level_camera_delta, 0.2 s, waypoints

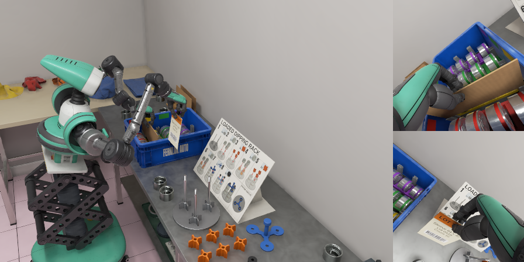R -78 735 1460, 1 100 -2, 89 0 45, 0, tips 15 40 124, 24 52 126, 6 52 126, -10 43 56, -22 42 51. L -235 898 1673, 13 99 9, -86 16 -49, 0, tips 14 -40 124, 23 -52 126, 6 -54 125, -10 -43 56, -22 -42 51. Base. Camera 1059, 1 49 87, 100 -1 0

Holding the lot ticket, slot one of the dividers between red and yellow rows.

R500500500t502519493i497491496m500492496r500499500l501500501 L500503500t505479492i498512495m500508496r500500500l500500500 B500500500
